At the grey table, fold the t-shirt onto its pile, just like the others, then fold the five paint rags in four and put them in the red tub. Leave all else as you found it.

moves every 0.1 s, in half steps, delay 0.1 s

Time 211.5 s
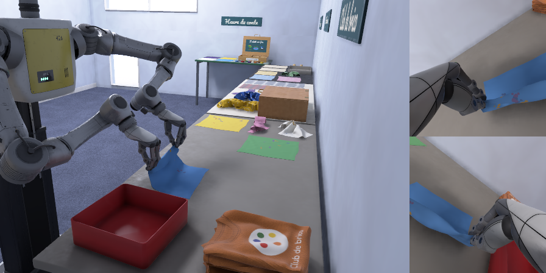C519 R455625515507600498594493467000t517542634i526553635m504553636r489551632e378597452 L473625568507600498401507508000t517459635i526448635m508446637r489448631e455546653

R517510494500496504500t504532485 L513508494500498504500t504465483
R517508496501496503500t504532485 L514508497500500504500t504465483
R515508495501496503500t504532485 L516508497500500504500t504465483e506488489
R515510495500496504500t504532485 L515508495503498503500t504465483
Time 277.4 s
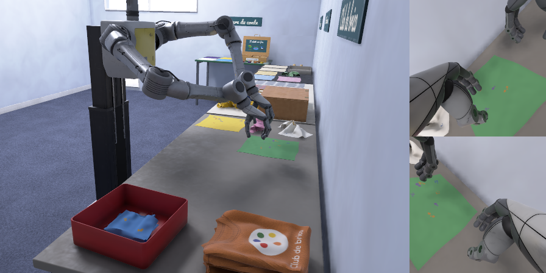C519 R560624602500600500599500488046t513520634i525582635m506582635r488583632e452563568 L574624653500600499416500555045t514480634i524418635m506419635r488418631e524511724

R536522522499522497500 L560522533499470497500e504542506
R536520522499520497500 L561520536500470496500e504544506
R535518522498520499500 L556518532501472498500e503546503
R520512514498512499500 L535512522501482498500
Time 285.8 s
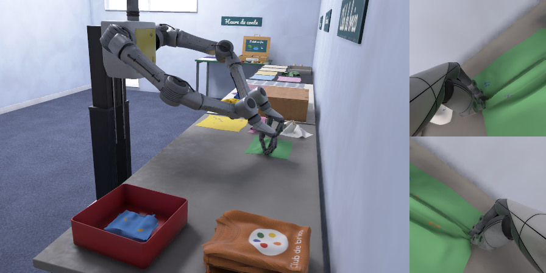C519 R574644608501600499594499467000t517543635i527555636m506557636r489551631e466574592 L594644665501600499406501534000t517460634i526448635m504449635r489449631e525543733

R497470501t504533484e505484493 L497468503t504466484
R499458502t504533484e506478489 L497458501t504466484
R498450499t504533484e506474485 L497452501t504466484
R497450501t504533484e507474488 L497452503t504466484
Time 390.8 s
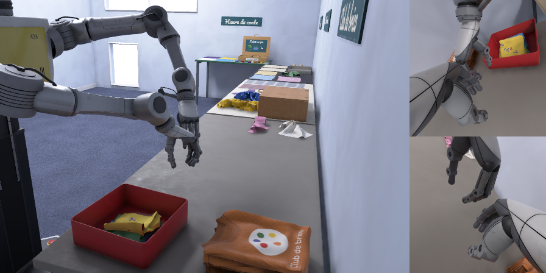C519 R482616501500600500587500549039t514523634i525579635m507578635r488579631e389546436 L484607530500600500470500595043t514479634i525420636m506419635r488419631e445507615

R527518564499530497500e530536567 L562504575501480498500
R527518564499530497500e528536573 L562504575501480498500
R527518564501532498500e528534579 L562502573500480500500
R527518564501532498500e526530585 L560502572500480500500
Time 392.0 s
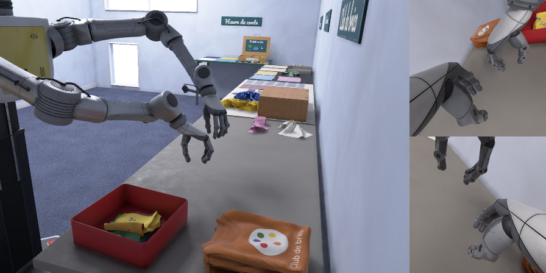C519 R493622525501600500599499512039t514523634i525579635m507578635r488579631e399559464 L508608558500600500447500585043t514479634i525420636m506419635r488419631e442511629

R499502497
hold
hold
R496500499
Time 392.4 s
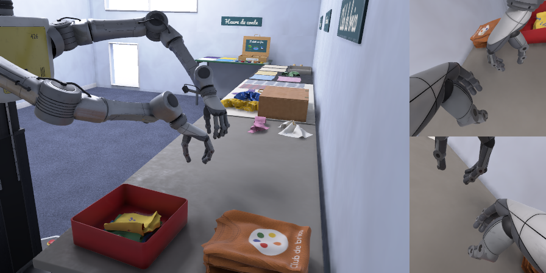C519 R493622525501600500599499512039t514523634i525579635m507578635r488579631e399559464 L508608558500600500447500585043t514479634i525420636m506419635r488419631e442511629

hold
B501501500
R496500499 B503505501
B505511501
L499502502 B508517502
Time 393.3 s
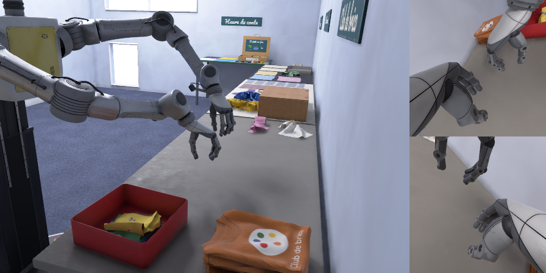C519 R503622537501600501599499513039t514523634i525579635m507578635r488579631e412559477 L517608570500600500446500584043t514479634i525420636m506419635r488419631e452511642

B521544505
B523548506
B525552506
B527556507
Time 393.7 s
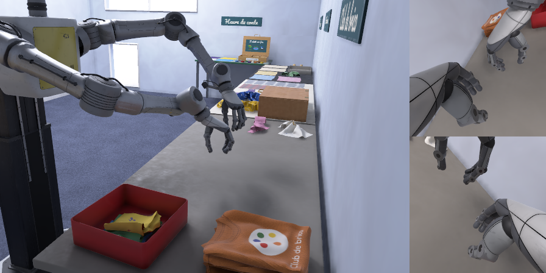C519 R518622555501600501599499514039t514523634i525579635m507578635r488579631e428559495 L532608589500600500445500584043t514479634i525420636m506419635r488419631e466511661

B528560507
B529562507
B530564508
B531566509
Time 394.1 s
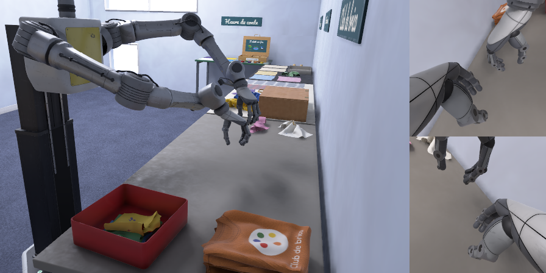C519 R537622581501600500599499516039t514523634i525579635m507578635r488579631e450559519 L551608614500600500443500582043t514479634i525420636m506419635r488419631e484511686

B531567508
B531567508
B531567508
B531566508
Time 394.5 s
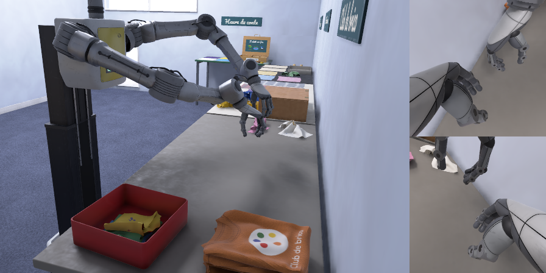C519 R556622606501600500598499519039t514523634i525579635m507578635r488579631e467559538 L569608640500600500442500581043t514479634i525420636m506419635r488419631e498511706

B531565508
B530563508
B529561507
B528558507
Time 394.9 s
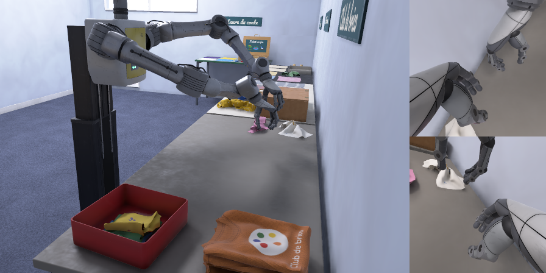C519 R578622637501600500598499521039t514523634i525579635m507578635r488579631e493559571 L590608672500600500439500580043t514479634i525420636m506419635r488419631e520511739

B526555506
B524551506
B522547506
B520543505
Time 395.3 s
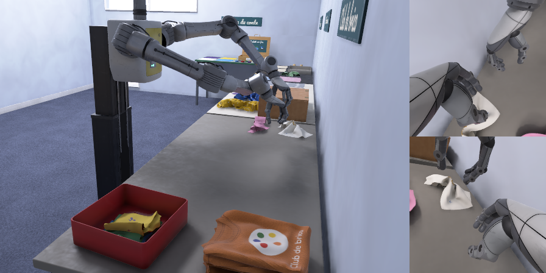C519 R592622658501600500597499523039t514523634i525579635m507578635r488579631e506559587 L604608693500600500438500579043t514479634i525420636m506419635r488419631e530511756

B518538504
B516532504
B513527504
B510521503
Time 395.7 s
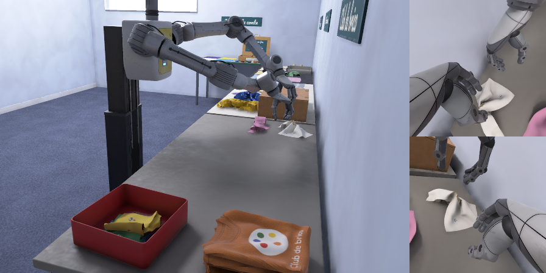C519 R604622676501600500597499524039t514523634i525579635m507578635r488579631e518559603 L614608710500600500437500578043t514479634i525420636m506419635r488419631e540511772

B507515502
B504509501
hold
hold
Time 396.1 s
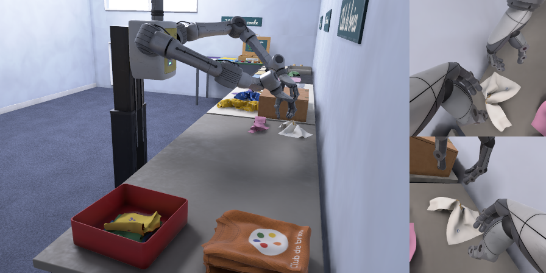C519 R608622683501600500597499525039t514523634i525579635m507578635r488579631e523559610 L619608718500600500437500577043t514479634i525420636m506419635r488419631e544511780

R498502499
R506518513
R514536525500498500500
R517544530
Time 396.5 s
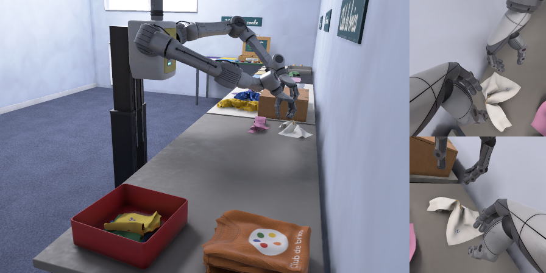C519 R609624685501600501597499525039t514523634i525579635m507578635r488579631e523561615 L619608717500600500437500577043t514479634i525420636m506419635r488419631e544511780

R515542529500498500500
R513542528501496498500
R513542527
R507538515
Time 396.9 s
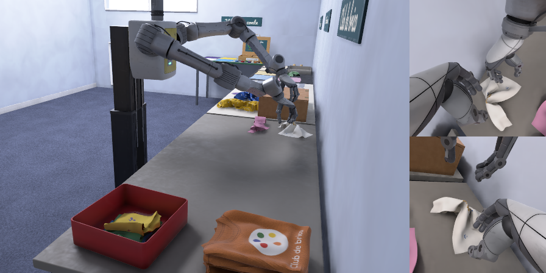C519 R613632690500600501596500527039t514523634i525579635m507578635r488579631e523563624 L619608718500600500436500577043t514479634i525420636m506419635r488419631e544511780

R500534504
R496534499
R496532499
R496526499
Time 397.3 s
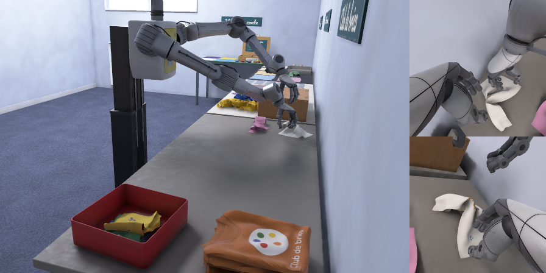C519 R614641693501600501596499527039t514523634i525579635m507578635r488579631e521568633 L619608718500600500437500577043t514479634i525420636m506419635r488419631e544511779

R496520499498500499500
R494518500e499498521
R494516498e502494518
R498516495e499496519
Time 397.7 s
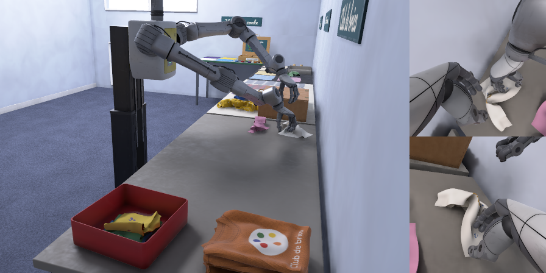C519 R614646693501600500596499528039t514523634i525579635m507578635r488579631e520568636 L619608718500600500437500577043t514479634i525420636m506419635r488419631e544511780

R497514497e499498521
R496508499e498498516
Re497498514
hold
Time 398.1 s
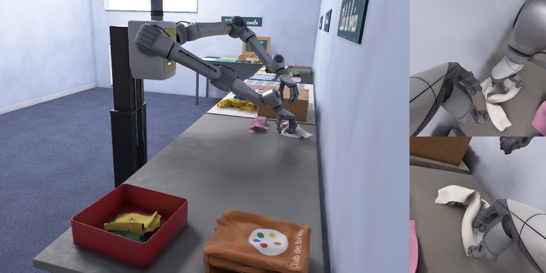C519 R615647692501600500596499527039t514523634i525579635m506578635r488579631e520568638 L619608718500600500437500577043t514479634i525420636m506419635r488419631e544511779

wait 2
R494506498
Rt500502500i500499500m500498500r500499500
Rt501505500i500495500m500495500r500496500
R496506499m500495500
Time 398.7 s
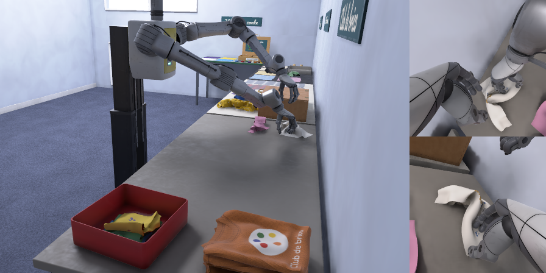C519 R615647692501600500596499527039t514523634i525578635m506578635r488579631e520568638 L619608718500600500437500577043t514479634i525420636m506419635r488419631e544511779

R498506499t501505500i500495500m500495500r500496500e501494513
R498506499t501505500i500495500m500495500r500496500e501492513
Ri500495500m500495500r500496500e501494513
R499506497t501505500i500495500m500495500r500496500
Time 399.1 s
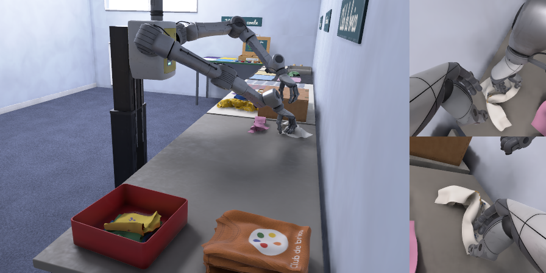C519 R615647693501600500596499528029t515526634i525572635m506571635r488574631e521566639 L619608718500600500437500577043t514479634i525420636m506419635r488419631e544511779

R499506497t501505500i500495500m500495500r500496500
R498506499t501505500i500495500m500495500r500496500e501496513
Rt501505500i500495500m500495500r500496500e501496513
R498506499t501505500i500495500m500495500r500496500
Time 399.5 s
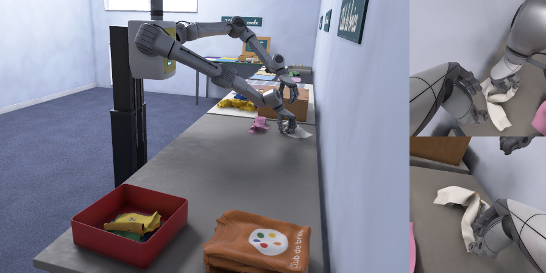C519 R616647693501600500596499527018t515530634i525566635m506565635r489568631e521565641 L619608718500600500437500577043t514479634i525420636m506419635r488419631e544511779

Rt501506500i500495500m500495500r500496500
R496506499t501505500i500495500m500495500r500496500
R496506499t501506500i500494500m500495500r500496500
R496506499t501506500i500494500m500494500r500496500
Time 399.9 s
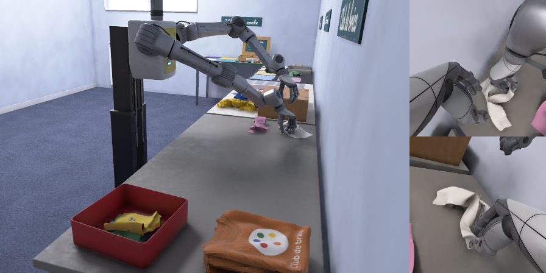C519 R616647693501600500596499528006t516536635i525559636m506558636r489563631e521565643 L619608718500600500437500577043t514479634i525420636m506419635r488419631e544511779

Rt501506500i500494499m500494500r500495500
Rt501506500i500495499r500495500
Rt502514495i498492497m500495497r500494500
Rt503527489i496484493m499491495r500494500
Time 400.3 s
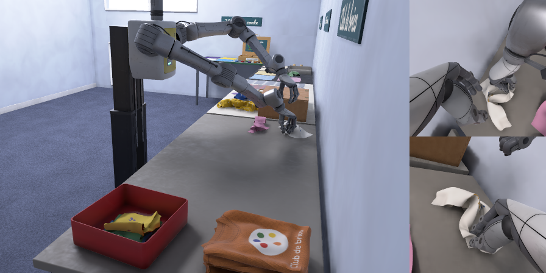C519 R617647693501600500596499527000t516538636i526554636m507554637r489557631e521565643 L619608718500600500436500577043t514479634i525420636m506419635r488419631e544511779

Rt505538482i494480490m499487493
R493508497t505538483i493483492
Rt505538483i492486493
Rt505537483i494483492m503490495
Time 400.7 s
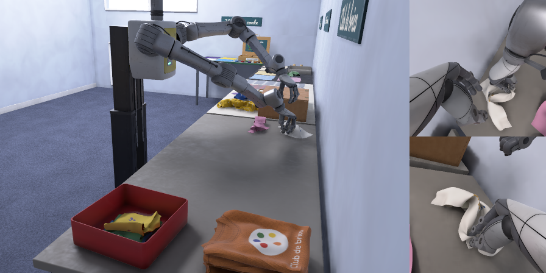C519 R617647693501600500596499527000t516539635i526551635m502551635r488550630e520565643 L619608718500600500437500577043t514479634i525420636m506419635r488419631e544511779

Rt505537483
Rt505537483
Rt505537483i495482491m503491495
Rt505536483
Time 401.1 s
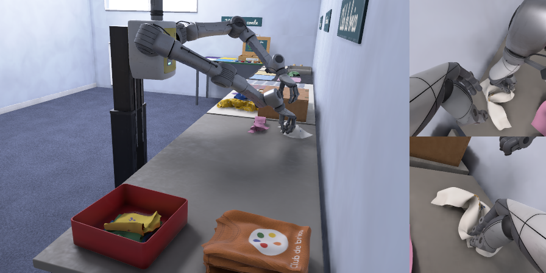C519 R617647693501600500596499528000t517539635i524552635m503551635r489549630e520565643 L619608718500600500437500577043t514479634i525420636m506419635r488419631e544511779

Rt505536483
Rt504535484
Rt504535484
R493504497t504535484
R493494497t504535484e509488488
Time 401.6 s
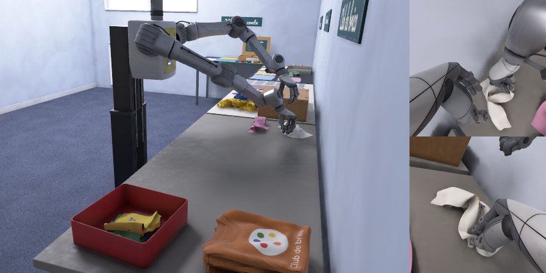C519 R617647693501600500596499527000t517541635i525553635m506552636r489551631e520565643 L619608718500600500437500577043t514479634i525420636m506419635r488419631e544511779

R493484497t504535484e514480480
R494478498t504535484e512476481
R489476496502498501500t504535484e514474475
R481476488500494500500t504535484
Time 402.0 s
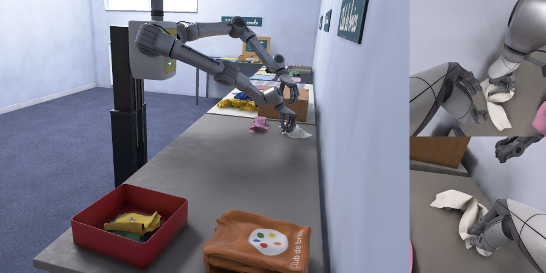C519 R616643693501600500596499528000t517541635i525553635m507553636r489551631e524560637 L619608718500600500437500577043t514479634i525420636m506419635r488419631e544511779

R473478481500492500500t504535483
R472480479502490501500t504535483
R474482479502490501500t504535483
R475482482502490501500t504535483
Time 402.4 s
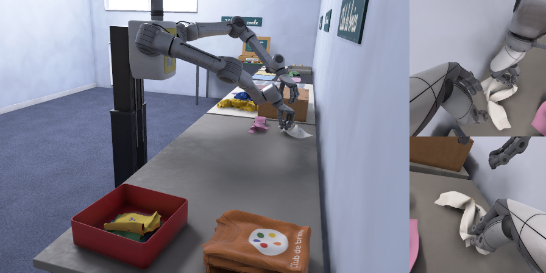C519 R612639689502600500594498534000t517541635i525553635m507553636r489551631e526555624 L619608717500600500437500577043t514479634i525420636m506419635r488419631e544511780

R472484483500492500500t504535483
R467490481499492502500t504535483
R464496478501492503500t504535483
R464496478502492501500t504535483
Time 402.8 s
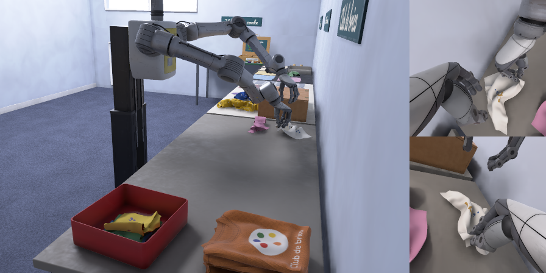C519 R605636686502600500592498540000t517541635i525553635m507553636r489551631e526553613 L619608718500600500437500577043t514479634i525420636m506419635r488419631e544511780

R464498478500492500500t504535483
R462498477499492502500t504535483
R461498479501492503500t504535483e496484464
R463498479501492503500t504535483e496484466
